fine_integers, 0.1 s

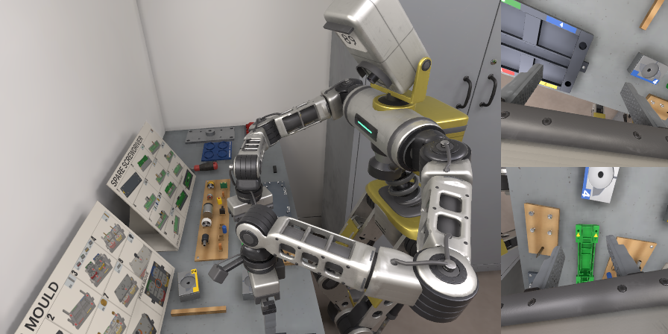R 439 46 122, 0 0 -100, 97 24 0, 59. L 465 295 153, 0 0 -100, 0 -100 0, 110. Base. Camera 538 738 758, -13 -84 -52, -98 19 -7
43884,4612,12226,19374,24709,-17,5948,46531,29529,15258,31409,-4,-16,11000,0,0,0

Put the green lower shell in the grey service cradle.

43860,4645,12225,19368,24716,-17,5948,46522,29562,15272,31414,7,-2,11000,76,-6,-525
